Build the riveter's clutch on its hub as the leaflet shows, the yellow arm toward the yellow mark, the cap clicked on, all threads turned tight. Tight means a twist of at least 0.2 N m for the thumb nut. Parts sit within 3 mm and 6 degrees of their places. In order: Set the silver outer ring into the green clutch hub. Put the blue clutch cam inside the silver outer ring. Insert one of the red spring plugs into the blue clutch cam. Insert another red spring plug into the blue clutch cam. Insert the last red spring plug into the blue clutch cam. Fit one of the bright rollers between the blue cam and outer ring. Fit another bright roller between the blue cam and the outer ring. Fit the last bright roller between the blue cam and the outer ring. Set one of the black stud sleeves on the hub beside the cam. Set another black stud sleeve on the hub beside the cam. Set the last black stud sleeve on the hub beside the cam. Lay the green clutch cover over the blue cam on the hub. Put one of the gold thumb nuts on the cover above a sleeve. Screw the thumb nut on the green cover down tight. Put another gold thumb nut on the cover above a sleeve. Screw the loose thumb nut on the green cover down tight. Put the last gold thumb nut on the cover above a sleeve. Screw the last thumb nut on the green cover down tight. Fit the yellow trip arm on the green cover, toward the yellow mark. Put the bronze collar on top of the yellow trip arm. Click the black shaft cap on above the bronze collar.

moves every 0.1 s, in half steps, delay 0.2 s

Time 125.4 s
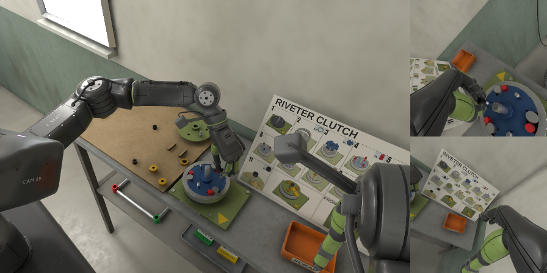C543 R553585300499600499567501575096t515488623i521606624m504606625r487607622l472604602e525574218 L521650379499600500434499575007t516465624i524444625m506442625r490457556l478458551e434610403

L496500499500500498500
L496500499497500496500
L496502499497500496500t499491498i500503500
L496504499
L496508501500500498500
L496508501
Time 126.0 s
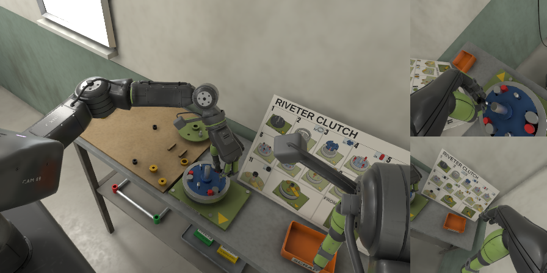C543 R553585301499600499567501575096t515488623i521606624m504606625r487607622l472604602e525574218 L521651379501600499434502575007t515465624i524444626m506442625r490457556l478458551e433612404

L498508500
L498508500
L496508501t500490496i499503498
L496508499
L498508498
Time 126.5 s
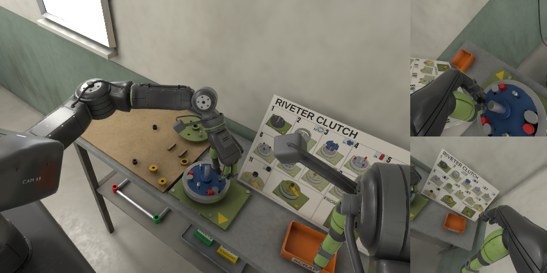C543 R553585300499600499567501575096t515488623i521606624m504606625r487607622l472604602e525574218 L521654379502600499434502575007t515465624i524444626m506442625r490457556l478458551e433613404

L498508500m500507497
L498508500t500490497i499504499
L498508500
L496506499t500489497e498496500
L496506499
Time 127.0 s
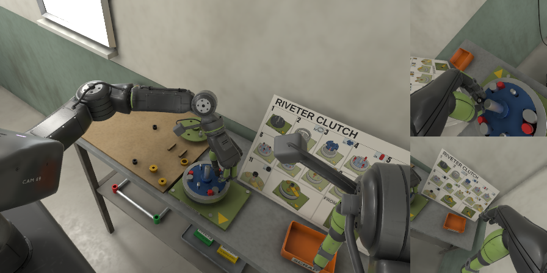C543 R553585300499600499567501575096t515488623i521606624m504606625r487607622l472604602e525574218 L521657379501600499434502575007t515465624i524444625m506441625r490457556l478458551e433615404

L498506500
L498510500
L498506498
hold
L498498500
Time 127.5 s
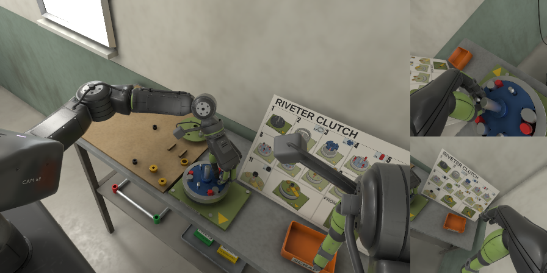C543 R553585301499600499567501575096t515488623i521606624m504606625r487607622l472604602e525574218 L521660379502600499434502575007t515464624i524444625m506441625r490457556l478458551e433615405

hold
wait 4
L496498499t500492498i499503499m500506498
Lt500498499i500501499m500502499
Lt500501500i500499500m500499500
L498496500t500503500i500496500m500497500
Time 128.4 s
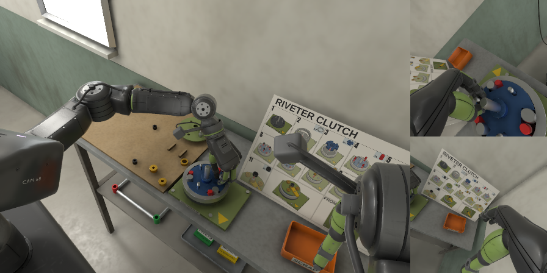C543 R553585300499600499567501575096t515488623i521606624m504606625r487607622l472604602e525574218 L521660379502600499434502575007t515465624i524444625m506441626r490457556l478458551e433615405

L498482500t500505500i500493500m500495500
L498462500t500508500i500489500m500492499r500500503l500501501
L496436499500498500500t500505500i500493500m500495500r500502506l501502505
L490420502500494500500m500498500r500503507l500502504
L464430512500492500500r500501504l501502504e465458509
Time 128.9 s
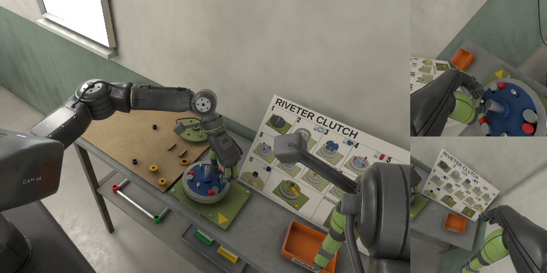C543 R553585301499600499567501575096t515488623i521606624m504606625r487607622l472604602e525574218 L521652379502600499434502575024t515472624i524434625m506433625r490457559l478460552e433612404

L433456522500492500500r500500502l501502503
L410488531500492502500r500500502l501501503
L401514533500492502500r500501503
L399526533500492500500r500500502
L400528531500492500500r500501501l500499501e395514518
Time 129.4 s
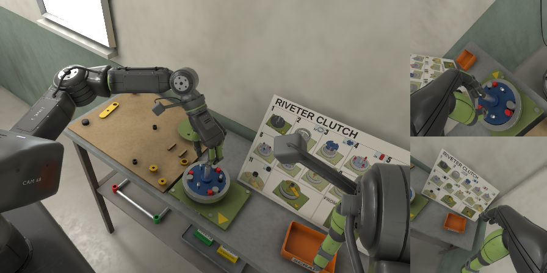C543 R553585301499600499567501575096t515488623i521606624m504606625r487607622l472604602e525574218 L503644385501600500428501569024t515473624i524433625m506433625r490459565l479462558e414607410

L400526531500494502500e398514509
L400524531500494502500l500499501e400520502
L401526533498492502500e399520495
L399526533498490502500e399520486
L399528533500490502500e399518478
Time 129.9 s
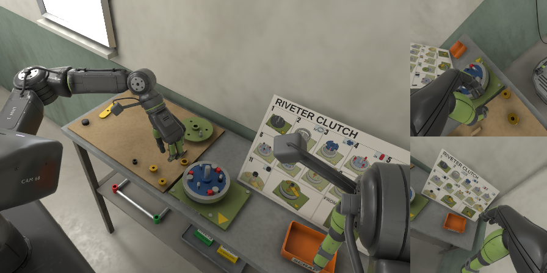C543 R553585301499600499567501575096t515488623i521606624m504606625r487607622l472604602e525574218 L475652394501600500423501564024t515473624i524433625m506433625r490460566l478461559e385613412

L405528532500490502500
L423526524500492502500
L444524518500494502500
L471520510
L492514502
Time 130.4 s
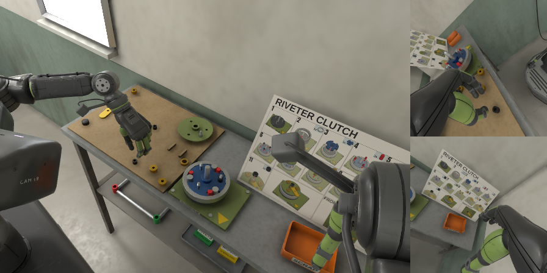C543 R553584301499600499567501575096t515488623i521606624m504606625r487607622l472604602e525574218 L452659402500600500418500557024t515473624i524433625m506433625r490460566l478461559e362618406

L500506500
hold
hold
hold
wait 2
L504500499
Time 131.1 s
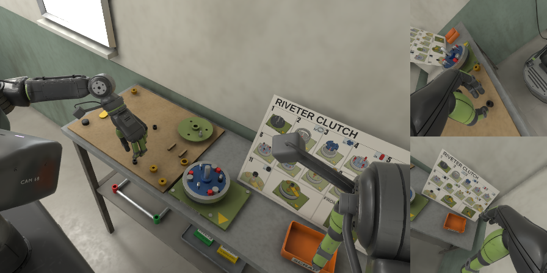C543 R553584301499600499567501575096t515488623i521606624m504606625r487607622l472604602e525574218 L451661402500600500418500557024t515473624i524433625m506433625r490460566l478461559e361618405

hold
hold
hold
L498506498
L498516498500498500500
L498528500
